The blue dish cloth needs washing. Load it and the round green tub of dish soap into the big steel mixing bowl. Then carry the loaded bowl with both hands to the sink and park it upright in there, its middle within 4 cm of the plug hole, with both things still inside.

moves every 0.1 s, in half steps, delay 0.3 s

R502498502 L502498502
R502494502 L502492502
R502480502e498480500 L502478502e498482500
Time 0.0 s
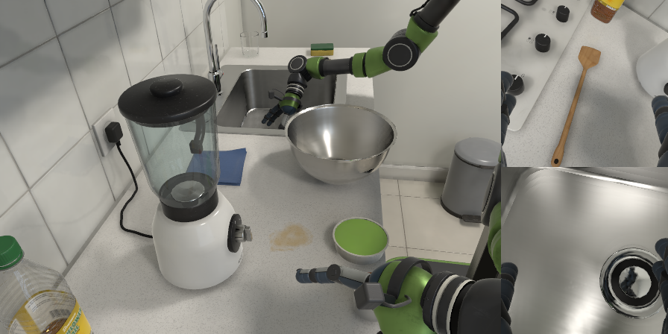C535 R506678553444582488483503599126t500425646i512574647m488574647e606606537 L510606315425565513494474596126t500575645i512426647m488426647e594601362

R502460502e498462500 L502458502e498464500
R502442502e500448500 L502440502e498446498
R502434502e500444500 L504432501e498442498
R502436500e500444500 L504436501e498442498
R502438500e498444500 L502438502e498442500
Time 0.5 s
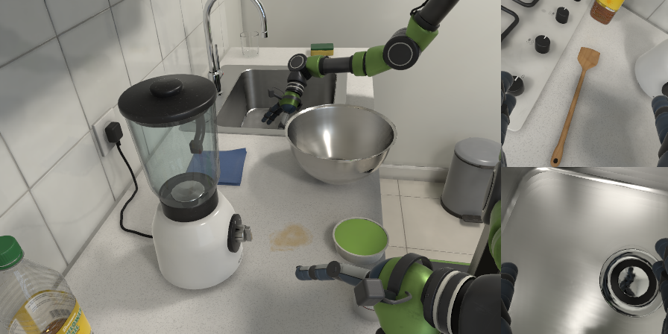C535 R506675554444582488483503599126t500425646i512574647m488574647e606604537 L510604315425565513494474596126t500575645i512426647m488426647e594599361

R502446500e496440503 L502446502e500444502
R502460502e494444503 L502460502e501450504
hold
hold
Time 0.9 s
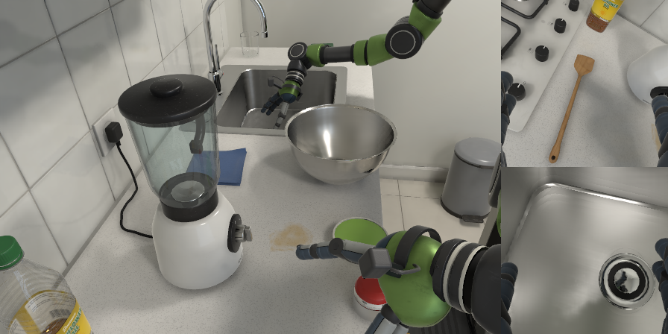C535 R506666554444582488483503599126t500425646i512574647m488574647e606595537 L510595315425565513494474596126t500575645i512426647m488426647e594590361

hold
hold
R501470478499502496500t500504500i500496500m500496500 L510510531495494493500
R500440456499504492500t500512500i500488500m500488500 L519526562490490485500
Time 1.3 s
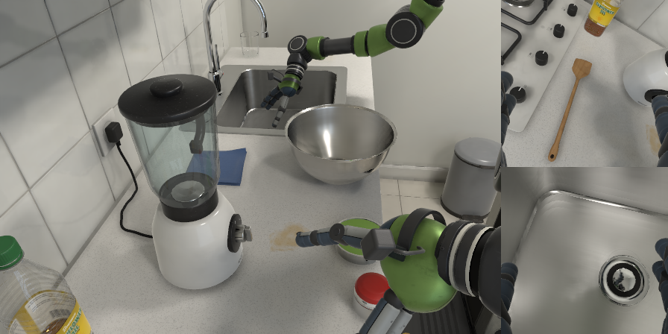C535 R506661553444582488483503599126t500425646i512574647m488574647e606589537 L510590315425565513494474596126t500575645i512426647m488426647e594584362

R496410428498506488500 L527544597485484478500
R494398414498508488500t500511499i500490499m500490499 L534552616481482476500
R490398398500508488500t500511499i500489499m500489499 L539556626480484474500
R483404389500510488500t500511500i500489500m500489500 L542558628482486474500
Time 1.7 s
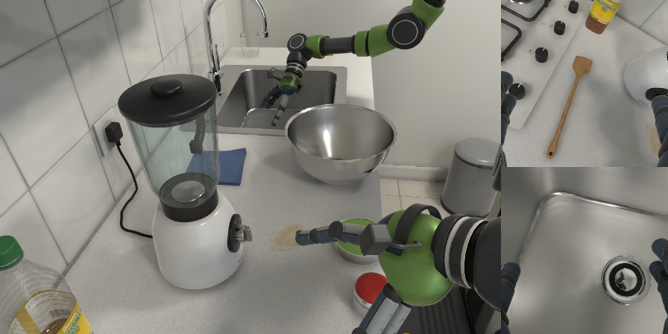C535 R505657551445583488484504599121t500430646i512568647m488568647e607590536 L511591318427567510491476597126t500575645i512426647m488426647e596586365

R475420378501510490500t500508500i500495500m500495500 L545558625486490474500
R464432372501510492500t500509501i500494501m500494501 L549558622489494475500
R456450367503510494500t500503500i500497500m500497500 L555556620491498475500
R447460366503512495500t500503500i500495500m500495500 L561556619493502477500
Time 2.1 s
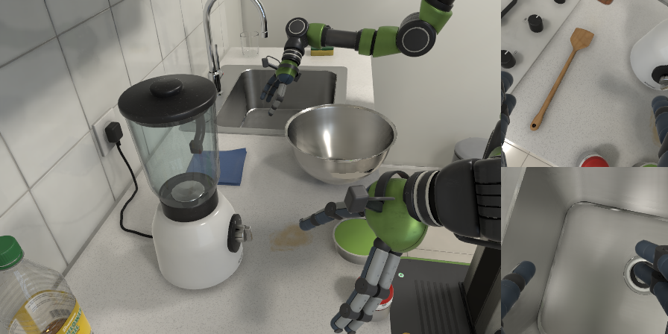C535 R504642537450586491489504599092t500445645i512554646m488554646e610593528 L517600336436577497480488597126t500575645i512426647m488426647e603595383

R443472364504512497500t500505500 L563554619495506476500
R439480363504512499500t500516499i500489500m500489500 L567554618499508478500
R437484365504510501500t500504500i500497500m500497500 L566554616501510478500
R435488366505510503500t500495500i500501500m500501500 L566552612501510478500
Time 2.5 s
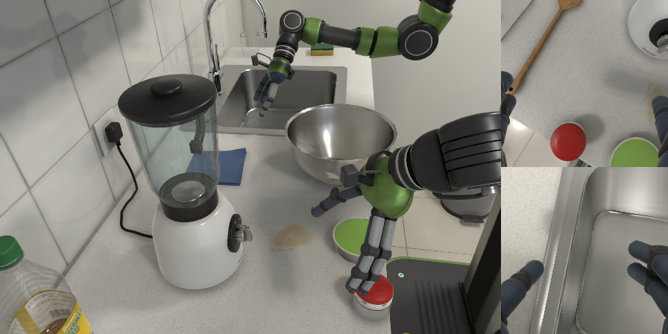C535 R497633516454589495495503600080t500452646i512549647m488549647e607592522 L524610355448585490476497597126t500575645i512426647m488426647e613599399

R433490366505512505500 L563550604503512479500
R433492368505512507500 L557544593504512481500
R439494377505510507500 L549538580504510485500
R444494389505508507500 L539530565504508487500
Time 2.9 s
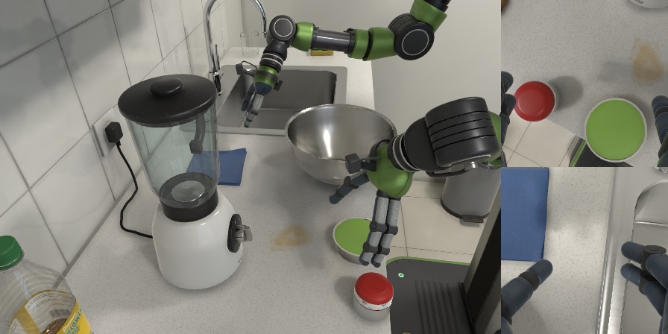C535 R487631495454589500501500600068t500458646i512543647m488543647e599588514 L535619373458590491480500598126t500575645i512426647m488426647e625600411

R453496406505508505500 L526518543
R463496424505508505500 L515508524
R477496451
hold
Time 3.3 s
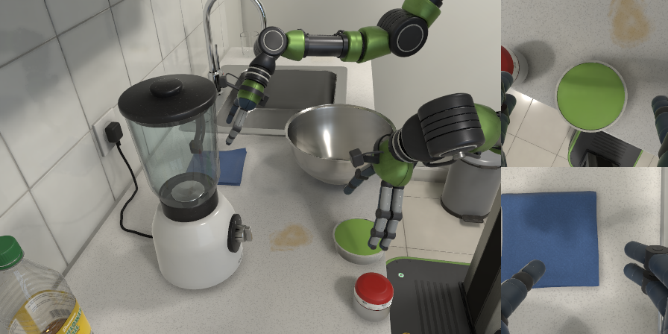C535 R477630475452588506507497600076t500453646i512546647m488546647e590582505 L543625386466594495486501599126t500575645i512426647m488426647e634598416

hold
hold
R502498502
hold
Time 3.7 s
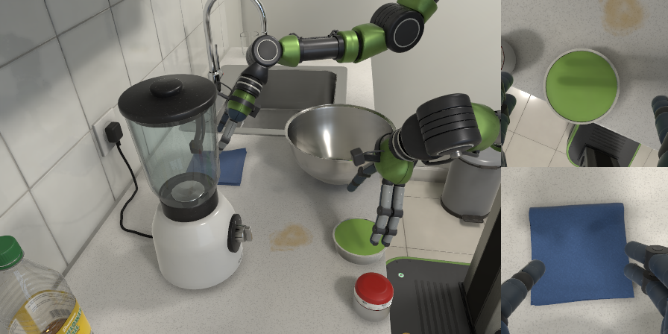C535 R471630466451586510511495599076t500453646i512546647m488546647e585577500 L544627389468595496487500599126t500575645i512426647m488426647e636598417

hold
hold
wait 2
R505496503
L504498501
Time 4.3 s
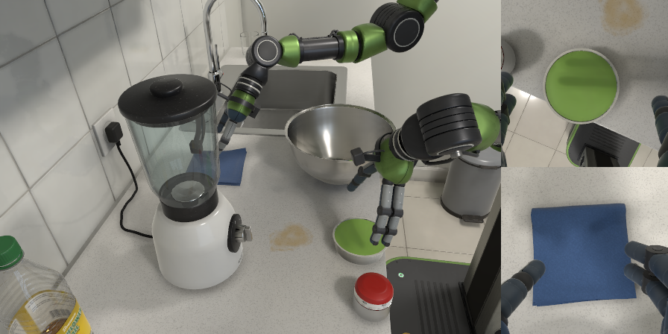C535 R471630465450586510511495599076t500453646i512546647m488546647e585577499 L544627389468595496487500599126t500575645i512426647m488426647e636598417

hold
R502498502
L502498502
hold
R500508498 L500512500
R495530495 L498538498
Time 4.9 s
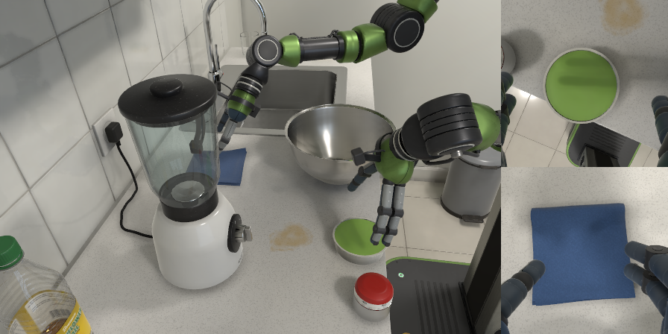C535 R471629466450586510511495599076t500453646i512546647m488546647e585577500 L545627389468594496487500599126t500575645i512426647m488426647e636598417

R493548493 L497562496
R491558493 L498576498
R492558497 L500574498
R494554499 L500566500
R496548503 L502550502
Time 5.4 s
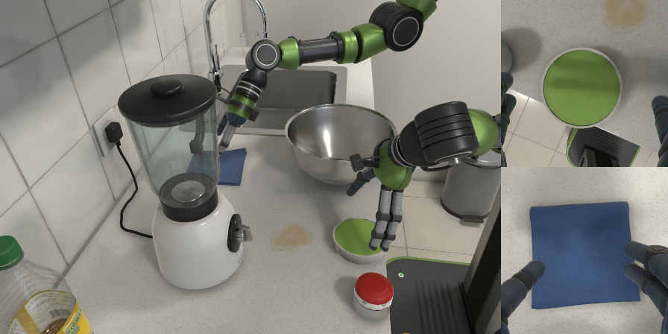C535 R471633465450586510511495599076t500453646i512546647m488546647e583576499 L544631389468595496487500599126t500575645i512426647m488426647e637598417

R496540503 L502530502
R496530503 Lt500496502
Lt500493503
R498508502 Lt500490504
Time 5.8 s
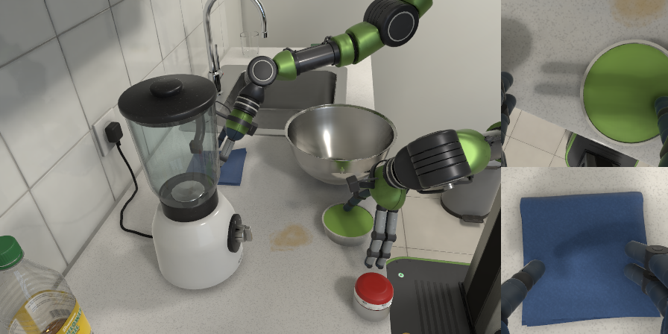C535 R469642464450586510511495599076t500453646i512546647m488546647e580572498 L543641389467594497487499599126t500579644i512426647m488426647e637598418

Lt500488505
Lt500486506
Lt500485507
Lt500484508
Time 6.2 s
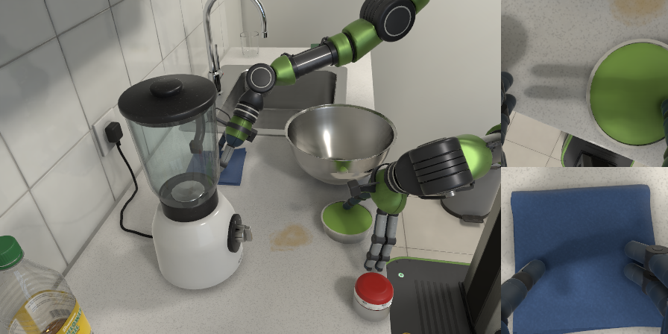C535 R468646464450586510511495599076t500453646i512546647m488546647e577569497 L543642389466594500487496599126t500583641i512426647m488426647e637598418

L504496499t500482508
Rm500501500 L504468497t500481508
L502446502489496495500t500481507
L499434506491490495500t500485505
L498440514495482497500t500499500
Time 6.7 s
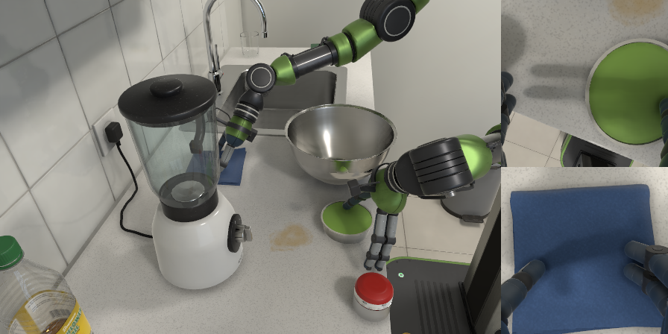C535 R468646465450586510511495599076t500453646i512546647m488546647e577569497 L543642389466594500487495599126t500581643i512426647m488426647e637598418

L497462523499476496500t500510497
L496480527501470496500t500512496
L496492529501468496500
L494496529501466496500t500504498
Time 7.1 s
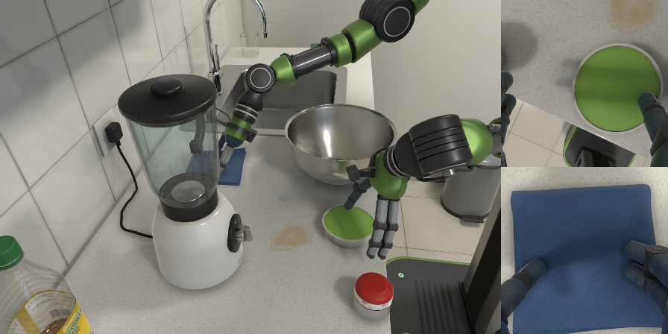C535 R468646464450586510511495599076t500453646i512546647m488546646e577569497 L543635389468595496484499599120t500563650i512426647m488426647e637598417

L494498529502466498500
L494498529502466498500
L496500531502466498500
L494498531502466498500
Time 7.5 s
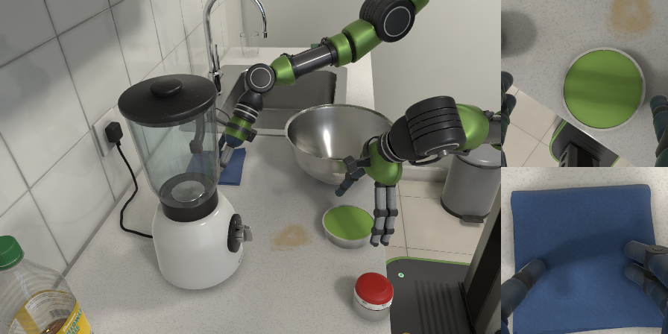C535 R468646464450586510511495599076t500453646i512546647m488546646e577569497 L542631393472596491467499594126t500574646i512426647m488426647e641597416

L494498531502466498500
L494498529502466498500
Rt500499499m500500501 L496500527500466500500
L497510523500472500500
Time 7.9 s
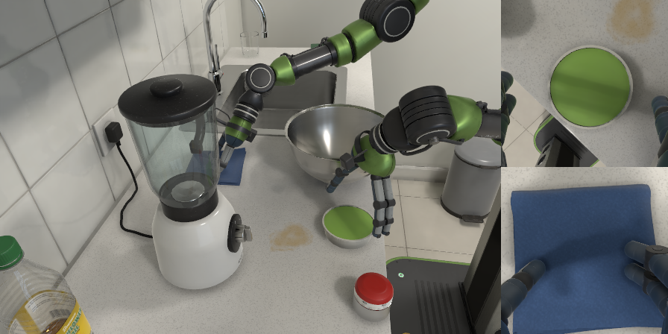C535 R468646464450586510511495599076t500453646i512546647m488546646e577569497 L541632398476596487450500586126t500575646i512426647m488426647e644597414

L498524516500480500500
L499540510500488500500
Rt500500501 L499550504
L500552502
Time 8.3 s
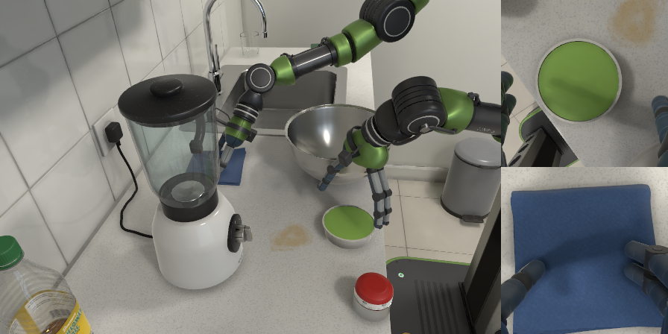C535 R468646464450586510511495599076t500453645i512546647m488546647e577569497 L540632401480597484436500577126t500575646i512426647m488426647e646596411

L500550502
L500540502
hold
Rt500501500
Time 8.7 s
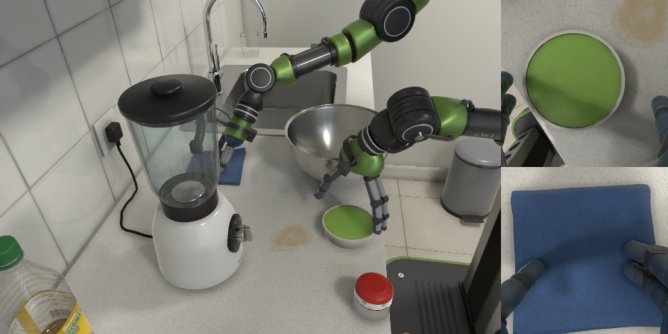C535 R468646464450586510511495599077t500452645i512546647m488546647e577569497 L540638403481597482431500572126t500575646i512426647m488426647e647596411

Rm500500499
hold
hold
hold
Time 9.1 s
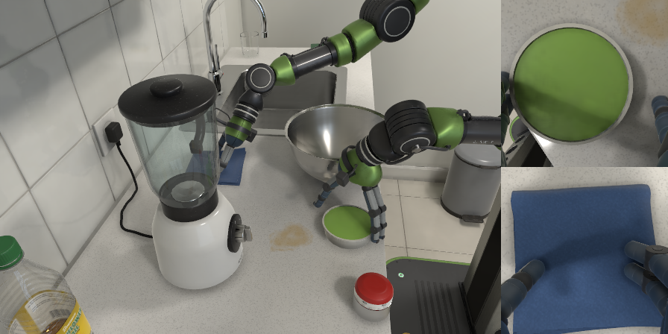C535 R468646464450586510511495599076t500453646i512546647m488546647e577569497 L539644403481597482431500572126t500575646i512426646m488426647e648596411

L502474500
L504448499
Rt500500499m500499501 L503428495498498502500
L503426494496496503500
L503448490495496505500
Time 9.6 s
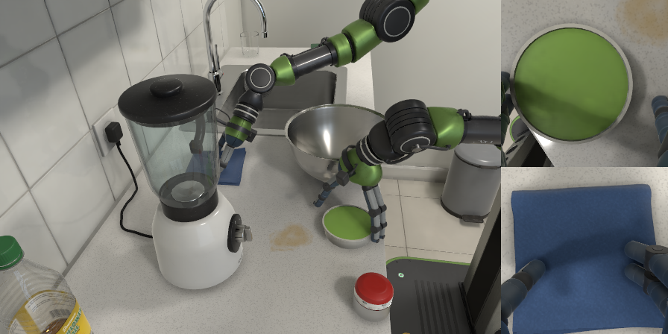C535 R468646464450586510511495599076t500453646i512546647m488546646e577569497 L539642403481597482431500572126t500575646i512426646m488426647e648596411

L503472490495496505500
Rt500500501 L503492494
hold
hold
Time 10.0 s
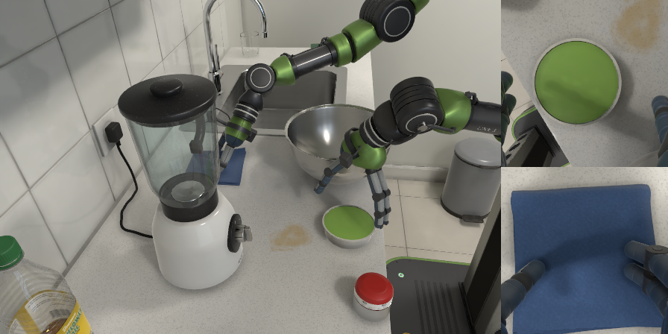C535 R468646464450586510511495599076t500453645i512546647m488546647e577569497 L540632402480596480430500571126t500575646i512426646m488426647e647596411

hold
L502504498500510500500
L503506495500520498500
R504502501 L503510492502528498500
L503510492502530498500
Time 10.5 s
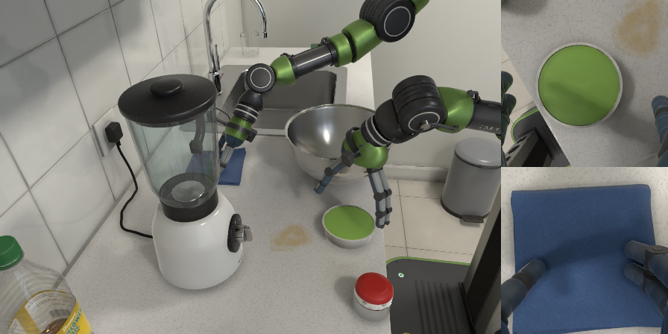C535 R468646464450586510511495599076t500453646i512546647m488546647e577569497 L540632401479595479429500571126t500575646i512426646m488426647e648596411

L501512492502532500500
R502504502 L501516492500530500500
Rt500500499 L501530494500524500500
L501542496
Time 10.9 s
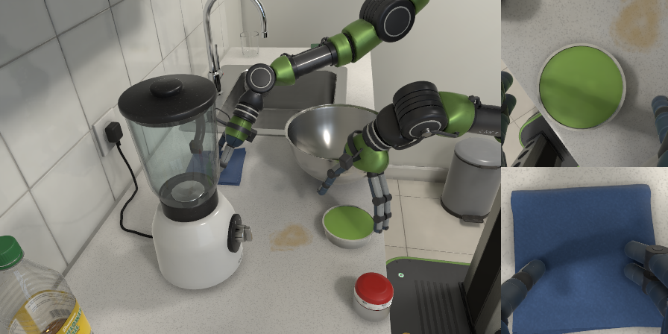C535 R468646464450586510511495599076t500453646i512546647m488546647e577569497 L540633400478596482438500579126t500575646i512426646m488426647e647596412

R504506501 L502550498
L500548500
L502536500
hold
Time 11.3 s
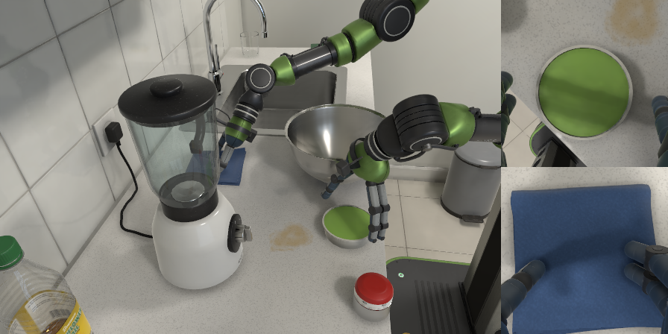C535 R468646464450586510511495599076t500453645i512546647m488546647e577569497 L540638399475596485450500586126t500575646i512426646m488426647e645596414

Rt500499501
hold
hold
hold
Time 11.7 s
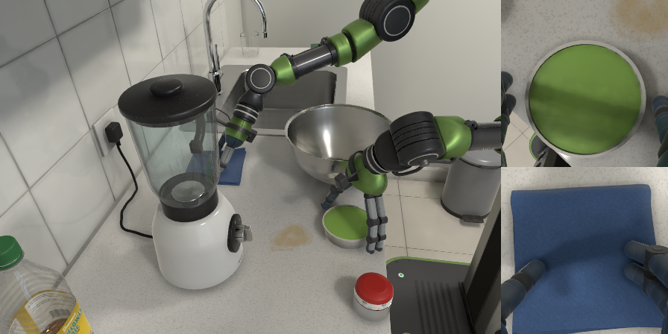C535 R468646464450586510511495599076t500453645i512546647m488546646e577569497 L540644398475596486450500587126t500575646i512426646m488426647e645596414

Rt500504500i500496500m500495500 Lt500496500i500504500m500504500
Ri500495500 Lt500488500i500512500m500512500
Rt500505500m500495500 Lt500488500i500512500m500512500
Rt500505500i500495500m500495500 Lt500489500i500511500m500511500
Rt500505500i500495500m500494501 Lt500489500i500511500m500511500
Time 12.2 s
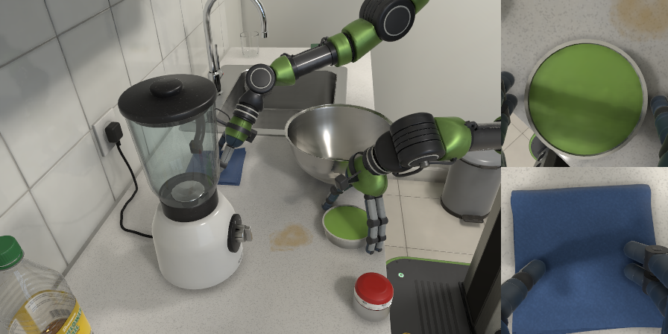C535 R468646464450586510511495599074t500454646i512544647m488546646e577569497 L540644398475596486450500587126t500572646i512429647m488429647e645596414

Rt500505500i500495500 Lt500503500i500511500m500511500
Rt500505500i500495500m500499501 Lt500503500i500499500m500499500
Rt500505500i500495500 L500498502t500487501i500506501m500505501
Rt500505500i500495500 Lt500471501i500512501m500512501
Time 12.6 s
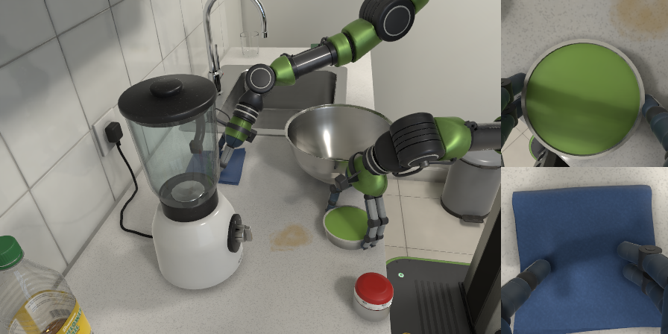C535 R468646464450586510511495599066t500459646i512538647m488545646e577569497 L540644398475596486450500587100t500560646i512442647m488443647e645596414

Rt500505500i500495500 Lt500466499i500525500m500524500
Rt500505500i500495500m500499500 Lt500470499i500527500m500526500
Rt500505500i500495500 Lt500471499i500530500m500528500
Rt500505500i500495500
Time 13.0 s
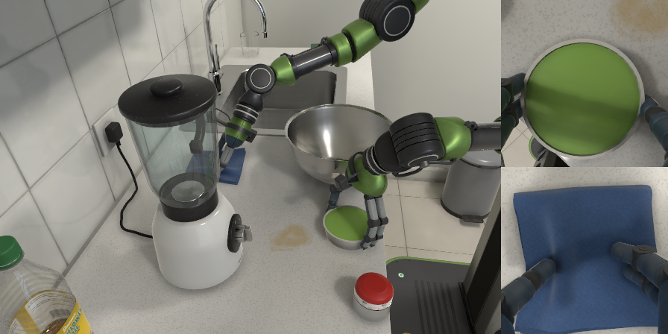C535 R468646464450586510511495599058t500464646i512533647m488545647e577569497 L540644399475596486450500587098t500557646i512442647m488443647e645596414

Rt500505500i500495500
Rt500505500i500495500m500499501
Rt500505500i500495500
Rt500505500i500495500
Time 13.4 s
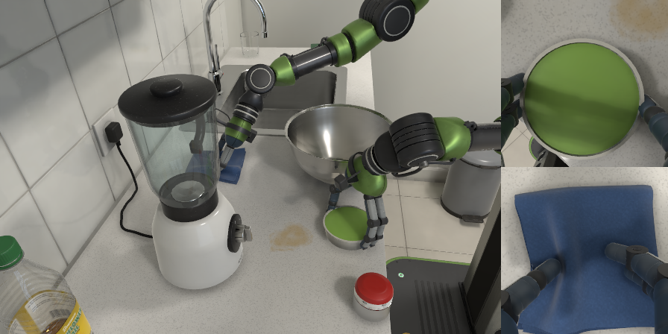C535 R468646464450586510511495599050t500469646i512527647m488546646e577569497 L540644399475596486450500587097t500557646i512442647m488443647e645596414

Rt500505500i500495500
Rt500505500i500494500
Rt500505500i500494500
Rt500505500i500494500
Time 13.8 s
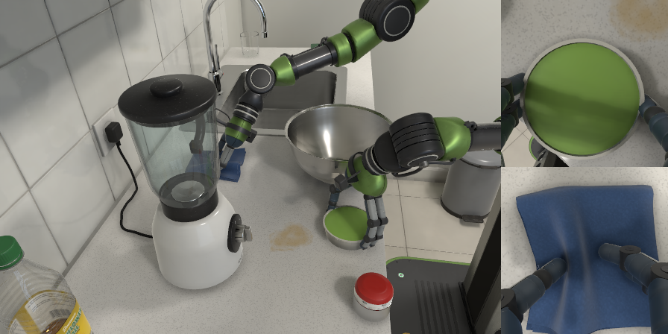C535 R468646464450586510511495599042t500475646i512521647m488546646e577569497 L540644399475596486450500587097t500557646i512442647m488443647e645596414

Rt500505500i500494500
Rt500505500i500494500
Rt500506500i500494500
Rt500506500i500494500
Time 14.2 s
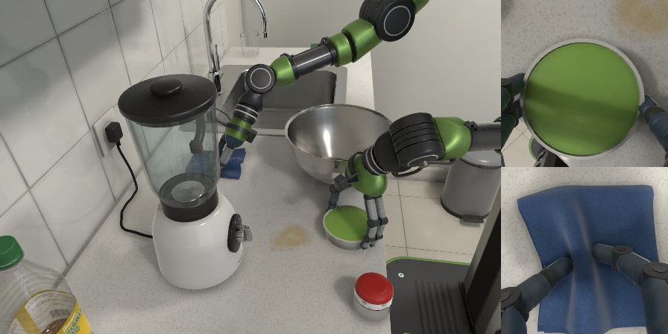C535 R468646464450586510511494599032t500481646i512514647m488546646e577569497 L540644399475596486450500587097t500557646i512442647m488443647e645596414

Rt500506499i500494499
Rt500506499i500493499
Rt500506500i500492499
hold
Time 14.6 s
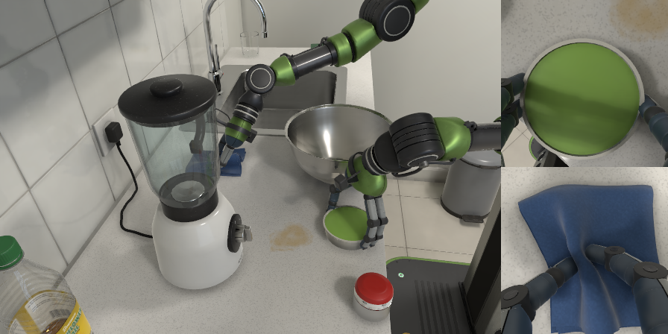C535 R468646464450586510511494599024t500487646i512509648m488546646e577569497 L540644399475596486450500587097t500557646i512442647m488443647e645596414

Rt500506499i500495498
Rt500508497i500491496m500494500
Rt500517491i500482492m500485499
Rt500525485i500475487m500477497
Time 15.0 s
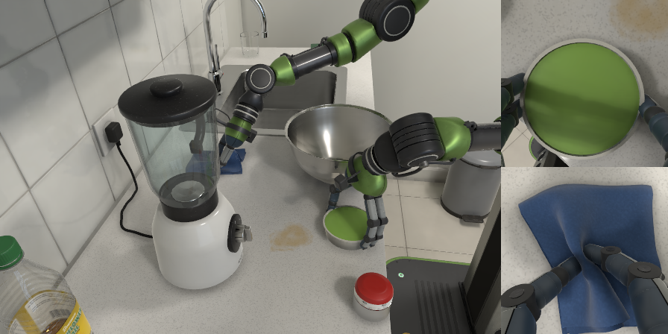C535 R468646464450586510511494599019t500490647i512507649m488546647e577569497 L540644399475596486450500587097t500557646i512442647m488443647e645596414

Rt500525484i500473486m500477497
Rt500525484i500472485m500482497
Rt500524485
R504500501t500524486m500492499 L502494500
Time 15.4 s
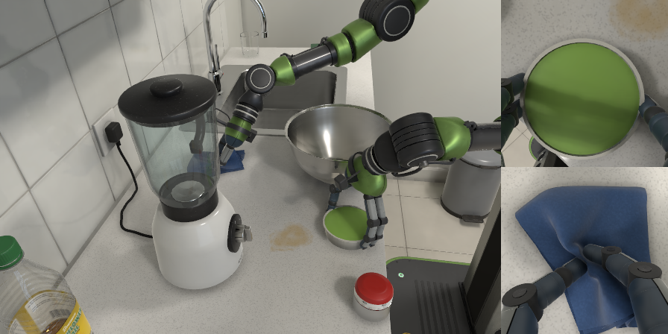C535 R468646465450586510511494599008t500495644i512507649m488533645e577569497 L540644399475596486450500587097t500557646i512442647m488443647e645596414

R504482501 L502472500
R506458501 L502446502
R512426500t500524486i500470484m500494499 L502414502
R520398499 L502394502
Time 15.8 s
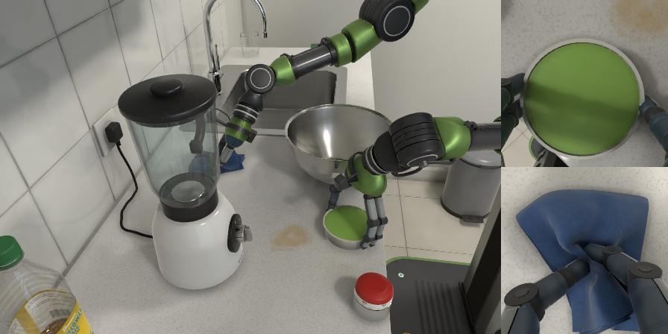C535 R468646464450586510511495599001t500498643i512508649m488524643e577569497 L540644399475596486450500587097t500557646i512442647m488444647e645596414

R530382498t500524485m500494499 L504392501
R538378497t500524485 L504404501
R540384497 L504434501
R540394497m500494498 L502464502
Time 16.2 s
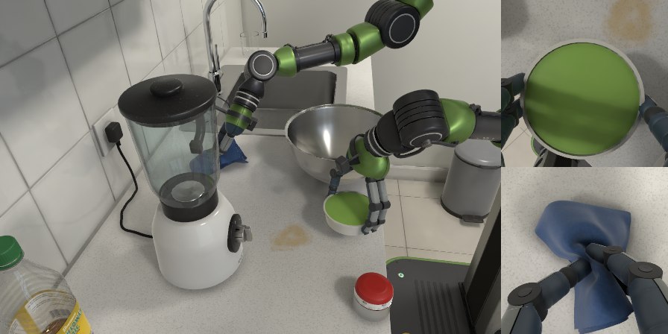C535 R470635464450586509511495599000t500499644i512510650m488522644e581574498 L539632399475596486450500587097t500557646i512442647m488444647e644597414

R534408497
R530422498t500524484m500493498
R522446499
hold
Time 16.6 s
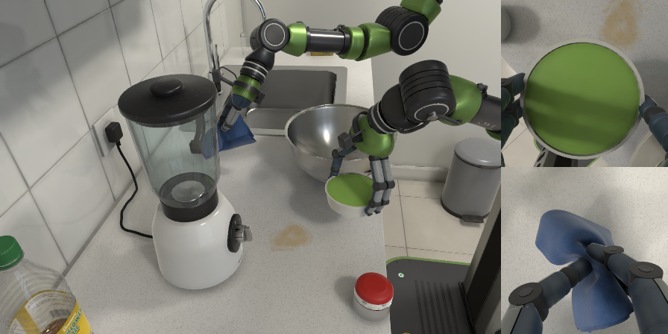C535 R475618463450586509511496599000t500500644i512510650m488522644e587579499 L540622399475596486450500587097t500557646i512442647m488444647e641597413

hold
hold
hold
hold
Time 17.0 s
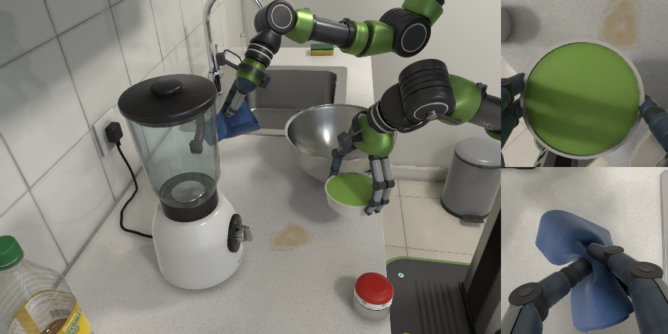C535 R478610463450586509511495599000t500500644i512510650m488521644e589580499 L540622399475596486450500587097t500557646i512442647m488444647e641598413

R528476498495500497500
R558452496491500495500
R588428492487500492500
R606416492485502490500
R615412488486504490500
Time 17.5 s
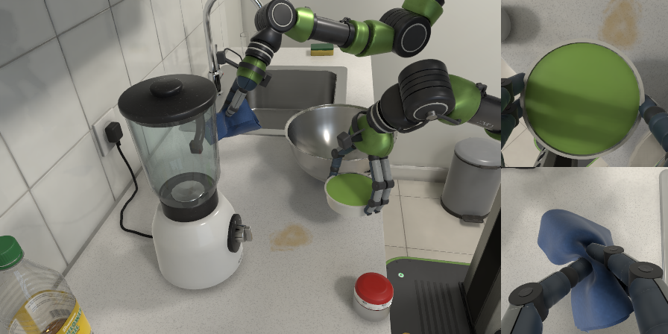C535 R479609463451586509511496599000t500500644i512510650m488521644e589580499 L540622399475596486450500587097t500557646i512442647m488444647e641598413

R623416485491506491500
R629432482495508493500
R636452479499508492500
R642486476503510494500
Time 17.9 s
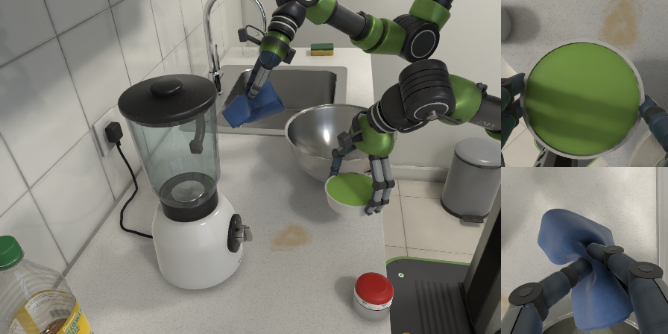C535 R495596461455589503512503599000t500500644i512510650m488521644e596585500 L540622399475596486450500587097t500557646i512442647m488444647e641598413

R644512474505512493500
R642532475505512495500
R638538475505510495500
R630544478
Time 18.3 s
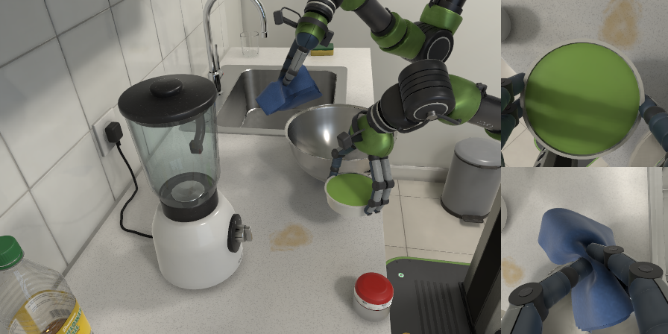C535 R516589457458591504516503599000t500500644i512510650m488521644e605590499 L540622399475596486450500587097t500557646i512442647m488444647e641598413

R615556482
R581582489
R546606496
R518624500
